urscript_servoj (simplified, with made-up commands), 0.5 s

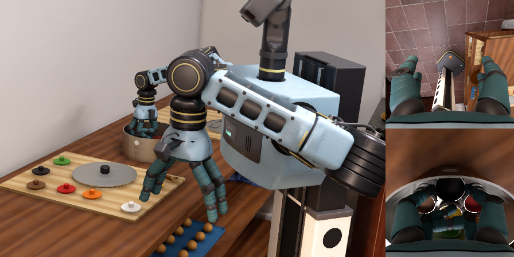R joints 83 112 -114 55 111 -66 107, 101 -763 820, 0 -1 -100, -98 -20 0, 48, tips 19 -31 131, 19 33 132, -19 -19 83, -19 6 118. L joints 124 73 -97 107 -72 112 -15, 401 347 1108, -1 0 -100, 63 -78 0, 112, tips 19 66 131, 19 -66 131, -19 -66 131, -19 66 131. Torso joints 665. Base. Camera 765 1210 1536, -38 -87 -30, -92 38 6
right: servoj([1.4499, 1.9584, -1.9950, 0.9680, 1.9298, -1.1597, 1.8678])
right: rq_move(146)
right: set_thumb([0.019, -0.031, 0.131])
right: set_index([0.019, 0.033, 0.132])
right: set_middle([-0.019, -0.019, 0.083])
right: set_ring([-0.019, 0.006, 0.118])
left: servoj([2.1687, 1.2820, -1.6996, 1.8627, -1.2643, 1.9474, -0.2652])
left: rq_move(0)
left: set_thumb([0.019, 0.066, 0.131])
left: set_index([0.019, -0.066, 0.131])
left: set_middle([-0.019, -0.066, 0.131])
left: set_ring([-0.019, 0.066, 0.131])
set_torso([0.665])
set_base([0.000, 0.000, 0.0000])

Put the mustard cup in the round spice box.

right: servoj([1.4522, 1.9569, -1.9997, 0.9650, 1.9322, -1.1583, 1.8657])
right: rq_move(86)
right: set_thumb([0.019, -0.044, 0.131])
right: set_index([0.019, 0.042, 0.132])
right: set_middle([-0.019, -0.021, 0.086])
right: set_ring([-0.019, 0.013, 0.113])
set_base([0.000, 0.000, -0.0001])
